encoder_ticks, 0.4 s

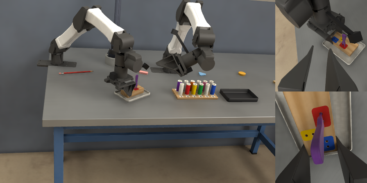R joints 42 48 59 73 89 94, 383 47 23, -1 1 -100, 79 61 0, 50. L joints -5 25 84 76 32 56, 420 167 188, 3 -85 -53, -89 22 -40, 28. Camera 1675 -85 690, -88 12 -45, 8 99 11
2520,2599,2714,2881,3063,3117,50,1991,2334,3008,2908,2416,2686,28

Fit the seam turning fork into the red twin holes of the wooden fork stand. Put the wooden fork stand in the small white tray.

2519,2597,2722,2871,3059,3117,61,1991,2334,3008,2908,2416,2686,28
